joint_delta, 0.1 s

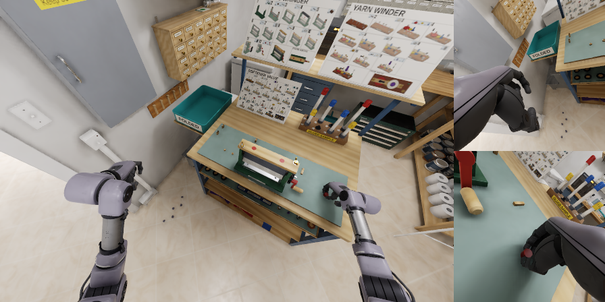R joints 14 34 64 44 -47 -19, 516 -551 28, 0 0 -100, 100 -1 0, 13, tips 16 32 124, 22 61 125, 5 59 125, -11 40 64, -27 38 57. L joints 13 21 126 13 -99 17, 487 357 290, 4 3 -100, -99 -14 -4, 17, tips 16 -24 108, 23 -69 110, 5 -44 74, -11 -40 66, -27 -38 60. Torso joints 649. Base. Head 0 55. Camera 232 0 852, 57 0 -82, 0 -100 0

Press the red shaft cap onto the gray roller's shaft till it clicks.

R485517546499476532487t503527488i499486495m500486493r500500497l500500499 L500499500499500500501t500500500i500499500m500500500r500500499l500500500 B500500500
